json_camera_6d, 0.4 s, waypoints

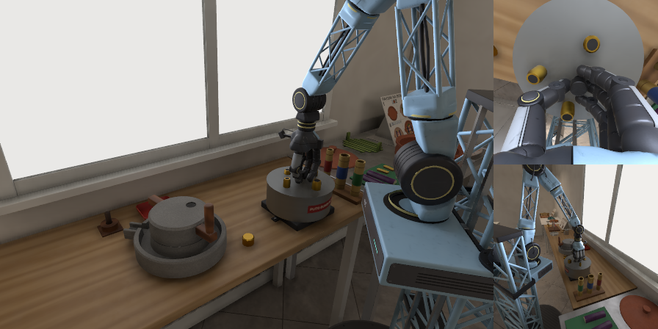R 198 39 1122, -1 91 42, 62 -32 71, 19, tips 0 -20 176, 30 10 175, 0 23 179, -30 10 175. Camera 657, 2 -91 -42
{"arm": {"position": [0.198, 0.039, 1.122], "rotation": [-0.783, -0.273, 0.558, 0.621, -0.323, 0.714], "gripper": 0.019, "thumb": [0.000, -0.020, 0.176], "index": [0.030, 0.010, 0.175], "middle": [0.000, 0.023, 0.179], "ring": [-0.030, 0.010, 0.175]}}

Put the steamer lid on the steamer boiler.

{"arm": {"position": [0.199, 0.021, 1.114], "rotation": [-0.799, -0.265, 0.540, 0.601, -0.330, 0.727], "gripper": 0.026, "thumb": [0.000, -0.024, 0.176], "index": [0.030, 0.015, 0.175], "middle": [0.000, 0.027, 0.179], "ring": [-0.030, 0.015, 0.175]}}
